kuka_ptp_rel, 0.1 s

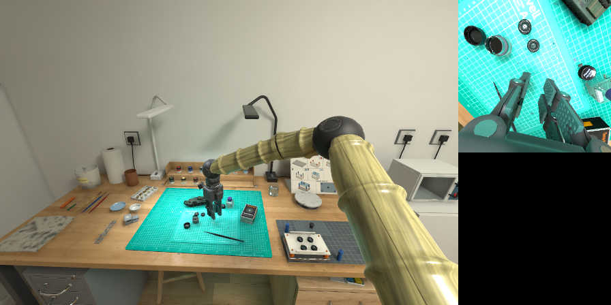R joints 116 19 47 86 -59 -62 17, 828 -56 56, -2 -1 -100, 54 -84 0, 26. Torso joints 520. Base. Camera 142 -16 646, 91 -15 -38, -16 -99 0

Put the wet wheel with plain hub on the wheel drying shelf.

PTP_REL {A1 -1.05, A2 -1.31, A3 0.83, A4 -2.13, A5 -0.09, A6 -1.00, A7 -1.75}
